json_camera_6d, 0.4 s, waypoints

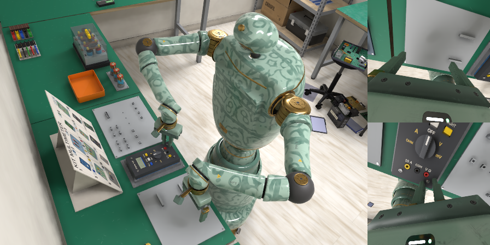R -73 88 1391, -8 68 73, -91 -35 22, 19. L 36 294 1131, -8 67 74, -48 -67 56, 110. Base. Camera 1953, 8 -67 -73
{"right": {"position": [-0.073, 0.088, 1.391], "rotation": [-0.403, 0.650, -0.644, -0.912, -0.348, 0.219], "gripper": 0.019}, "left": {"position": [0.036, 0.294, 1.131], "rotation": [-0.874, 0.310, -0.374, -0.479, -0.672, 0.564], "gripper": 0.110}, "base": [0.000, 0.000, 0.000]}

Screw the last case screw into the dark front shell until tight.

{"right": {"position": [-0.077, 0.088, 1.394], "rotation": [0.342, 0.709, -0.617, -0.936, 0.202, -0.287], "gripper": 0.019}, "left": {"position": [0.035, 0.294, 1.132], "rotation": [-0.870, 0.311, -0.383, -0.487, -0.668, 0.563], "gripper": 0.110}, "base": [0.000, 0.000, 0.000]}
